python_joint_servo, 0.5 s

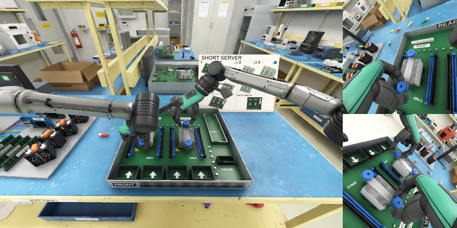R joints 99 31 -91 72 123 -72 -66, 552 -57 84, 0 -1 -100, -19 98 -1, 31, tips 15 24 125, 23 69 125, 6 70 126, -10 40 66, -22 39 59. L joints 112 36 -104 123 66 -100 126, 449 101 82, 0 -3 -100, -76 -65 2, 30, tips 15 -24 125, 24 -69 125, 6 -70 125, -10 -41 65, -21 -39 59. Torso joints 220. Base. Camera 159 0 432, 79 0 -61, 0 -100 0
right.servo_j([1.722, 0.543, -1.585, 1.254, 2.153, -1.261, -1.150])
right.gripper.move(0.031)
right.move_thumb(0.015, 0.024, 0.125)
right.move_index(0.023, 0.069, 0.125)
right.move_middle(0.006, 0.070, 0.126)
right.move_ring(-0.010, 0.040, 0.066)
right.move_little(-0.022, 0.039, 0.059)
left.servo_j([1.954, 0.628, -1.810, 2.142, 1.156, -1.744, 2.204])
left.gripper.move(0.030)
left.move_thumb(0.015, -0.024, 0.125)
left.move_index(0.024, -0.069, 0.125)
left.move_middle(0.006, -0.070, 0.125)
left.move_ring(-0.010, -0.041, 0.065)
left.move_little(-0.021, -0.039, 0.059)
torso.move(0.220)
base.move(0.000, 0.000, 0.000)

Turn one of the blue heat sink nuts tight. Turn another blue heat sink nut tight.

right.servo_j([1.717, 0.127, -1.592, 0.620, 2.151, -1.869, -2.035])
right.move_thumb(0.015, 0.023, 0.125)
right.move_index(0.023, 0.070, 0.125)
right.move_ring(-0.010, 0.040, 0.065)
left.servo_j([2.179, 0.308, -2.077, 1.772, 1.773, -1.762, 2.847])
left.move_ring(-0.010, -0.040, 0.065)
left.move_little(-0.021, -0.039, 0.060)
